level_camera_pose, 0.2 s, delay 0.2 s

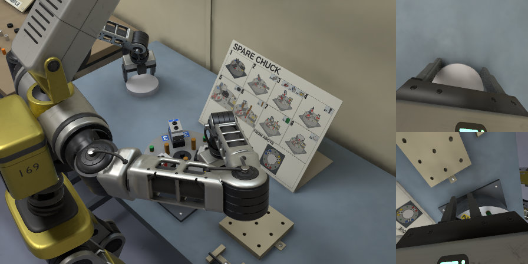R 55 930 808, 1 100 0, -87 0 -49, 26. L -231 1009 1410, -13 93 36, 94 0 33, 92. Base. Camera 1032, 0 68 74, 100 1 0
R514732452501600500413500451026 L442752602487593536594500533092 B500500500

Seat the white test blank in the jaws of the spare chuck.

R514732452500600500413500451026 L449752583487593535594500533092
